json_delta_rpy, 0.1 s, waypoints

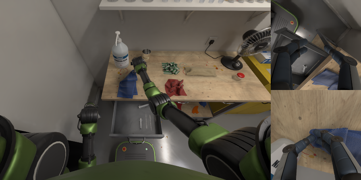R 772 -1 970, 20 3 -98, -97 -13 -21, 0, tips 0 -10 144, 12 3 147, -12 4 147. L 351 279 982, 12 7 -99, 86 50 14, 40, tips 0 29 146, 12 -28 147, -12 -29 146. Base. Head 0 58. Camera 102 1 1697, 53 0 -85, 0 -100 0

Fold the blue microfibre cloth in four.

{"right": {"position": {"x": 28.0, "y": -9.5, "z": -19.7}, "rotation": {"roll": -0.1, "pitch": 0.0, "yaw": -0.1}, "thumb": {"thumb_x": 0.0, "thumb_y": 29.3, "thumb_z": -18.5}, "index": {"index_x": 0.0, "index_y": -26.7, "index_z": -16.5}, "middle": {"middle_x": 0.0, "middle_y": -25.1, "middle_z": -15.5}}, "left": {"position": {"x": 0.0, "y": 0.5, "z": -0.2}, "grip": 0.33, "thumb": {"thumb_x": 0.0, "thumb_y": 1.2, "thumb_z": -0.4}, "index": {"index_x": 0.0, "index_y": 0.1, "index_z": 0.2}, "middle": {"middle_x": 0.0, "middle_y": -1.0, "middle_z": -0.2}}, "base": {"forward": 0.3, "left": 0.0, "turn_left": 0.0}, "head": {"pan": -0.4, "tilt": -0.1}}
